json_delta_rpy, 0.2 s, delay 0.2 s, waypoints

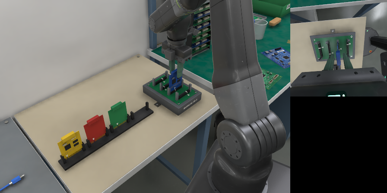R 410 -278 135, -1 0 -100, -97 25 1, 28. Camera 13 491 733, 45 -62 -64, -83 -55 -5

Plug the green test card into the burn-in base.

{"arm": {"position": {"x": 4.7, "y": 12.0, "z": 38.9}, "rotation": {"roll": 0.2, "pitch": -0.3, "yaw": -0.4}}}
